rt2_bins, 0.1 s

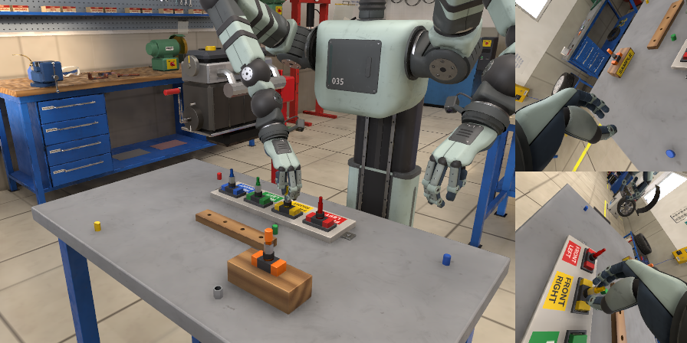R 408 25 61, 0 0 -100, 47 88 0, 19, tips 13 23 105, 20 55 105, 6 55 105, -9 34 55. L 432 349 152, -1 0 -100, -97 26 1, 22, tips 12 -22 105, 20 -56 105, 5 -56 105, -9 -34 55. Base. Camera 1074 538 411, -70 -63 -34, -67 74 0

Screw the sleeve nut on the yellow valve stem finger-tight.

0 128 128 128 128 128 146 195 128 128 128 128 128 128 128 128 128 128 128 128 128 128 128 128 128 128 187 128 128 128 128 128 128 128 128 128 128 128 128 128 128 128
